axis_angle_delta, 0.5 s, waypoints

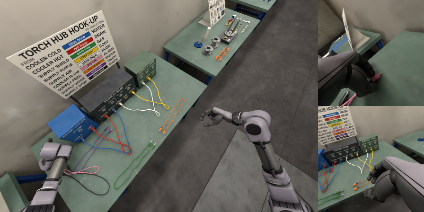R 420 -242 278, -28 64 -72, 95 27 -14, 23, tips 15 28 124, 22 66 125, 5 66 125, -11 40 66, -27 38 59. L 237 692 17, 4 7 -100, 62 -78 -3, 22, tips 15 -28 124, 22 -66 125, 5 -65 125, -11 -40 66, -27 -38 60. Base. Head 0 64. Camera 222 0 874, 44 0 -90, 0 -100 0

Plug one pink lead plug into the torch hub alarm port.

right position: 0.0 0.0 0.0; gripper: 2.3; thumb: 0.0 -0.1 0.0; index: 0.1 0.0 0.0; middle: 0.0 0.0 0.0; ring: 0.0 0.0 0.0; little: 0.0 0.0 0.0
left position: -0.1 -0.1 -0.3; rotation: -0.77 -0.59 0.23 0.5; gripper: 1.1; thumb: 0.0 -0.5 0.0; index: 0.0 0.6 0.0; middle: 0.0 0.7 0.0; ring: 0.0 0.0 0.0; little: 0.0 0.0 0.0
base: 0.0 0.0 0.0
head: 0.1 0.0
